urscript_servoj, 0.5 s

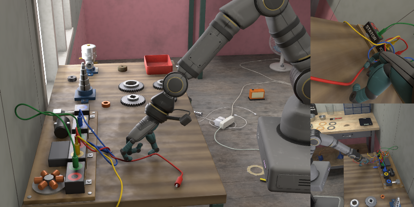R joints 2 25 19 113 17 7 -35, 506 160 5, 1 -1 -100, 86 52 0, 29, tips 13 11 91, 13 68 91, 6 37 62. Torso joints 504. Camera 371 1163 645, 9 -90 -43, -100 -9 0
servoj([0.0386, 0.4448, 0.3374, 1.9767, 0.3020, 0.1259, -0.6122])
rq_move(163)
set_thumb([0.013, 0.011, 0.091])
set_index([0.013, 0.068, 0.091])
set_middle([0.006, 0.037, 0.062])
set_torso([0.504])

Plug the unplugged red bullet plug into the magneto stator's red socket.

servoj([0.1468, 0.3372, 0.4225, 2.0300, 0.3258, 0.1948, -0.6306])
